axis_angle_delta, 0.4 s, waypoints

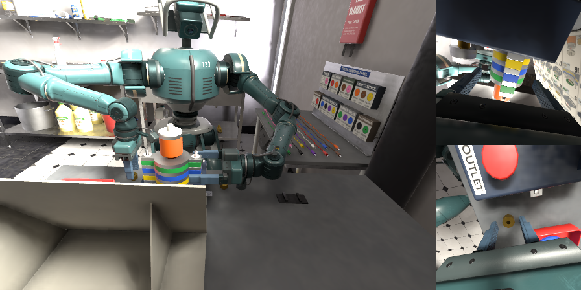R 341 -240 855, 0 -1 -100, 97 -25 0, 46. L 495 -64 945, -30 -95 -4, 96 -30 0, 110. Base. Camera 969 -167 1253, -84 29 -45, 30 95 5

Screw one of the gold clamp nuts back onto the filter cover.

right position: 0.0 -0.1 -1.4; rotation: 0.48 -0.83 -0.30 0.1
left position: 0.5 1.8 0.3; rotation: -0.19 0.21 -0.96 0.1
base: 0.0 0.0 0.0
